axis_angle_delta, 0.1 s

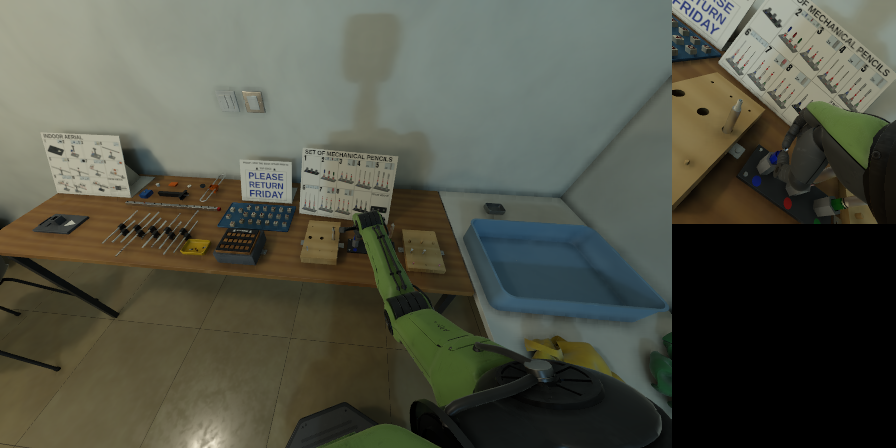R 676 -275 75, 8 -1 -100, 96 -28 9, 1, tips 18 34 106, 19 55 108, 6 44 68, -10 41 60. Base. Head -17 45. Camera 128 -24 737, 67 -20 -71, -29 -96 0

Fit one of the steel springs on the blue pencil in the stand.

position: 0.0 0.0 0.0; rotation: -0.56 0.33 -0.76 0.1; gripper: 0.8; thumb: 0.0 -0.4 0.1; index: -0.1 0.7 0.0; middle: 0.0 0.0 0.1; ring: 0.0 0.0 0.1
base: 0.0 0.0 0.0
